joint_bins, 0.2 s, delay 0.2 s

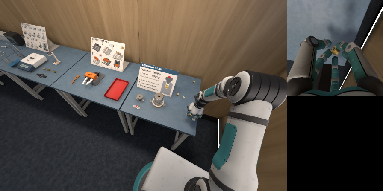R joints -11 46 105 0 29 137, 565 98 68, 0 0 -100, -58 -81 0, 39, tips 0 -28 147, 16 -4 149, 16 22 146, -16 22 147, -16 -4 148. Torso joints 747. Base. Camera 7 224 905, 52 29 -80, 49 -87 0

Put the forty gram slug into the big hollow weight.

128 128 128 128 128 128 64 128 128 128 128 128 128 128 128 128 128 128 128 128 128 128 128 128 128 128
